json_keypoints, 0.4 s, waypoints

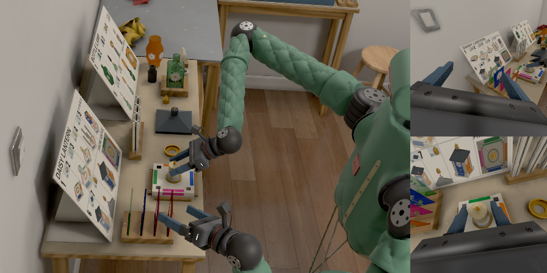R 709 -168 841, 82 -2 -58, -3 -100 0, 53. L 716 231 1038, 74 -67 -11, -64 -63 -43, 110. Camera 800 1238 2115, -10 -77 -63, -99 6 9
{"right": {"points": [610.8, -165.5, 910.1, 709.6, -131.9, 840.6, 707.6, -204.4, 840.7]}, "left": {"points": [628.0, 310.5, 1051.2, 674.8, 189.3, 1009.6, 758.0, 271.8, 1065.9]}}

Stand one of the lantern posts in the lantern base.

{"right": {"points": [625.6, -183.3, 952.9, 724.3, -159.5, 883.5, 722.8, -213.0, 883.6]}, "left": {"points": [628.2, 311.0, 1050.8, 675.0, 189.7, 1009.2, 758.2, 272.2, 1065.6]}}
